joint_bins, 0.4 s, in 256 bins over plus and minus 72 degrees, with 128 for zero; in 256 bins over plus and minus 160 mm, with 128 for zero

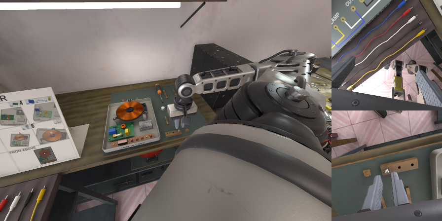R joints 101 103 -120 140 73 -79 77, 233 -351 875, 0 0 -100, 60 80 0, 18. L joints -29 129 34 107 123 -80 35, 403 295 1081, 0 0 -100, 0 -100 0, 110. Torso joints 409. Base. Head -52 45. Camera 90 -64 1284, 44 -56 -71, -79 -62 0

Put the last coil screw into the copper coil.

122 123 121 124 120 139 131 41 128 128 128 128 128 128 128 255 128 128 128 128 128 128
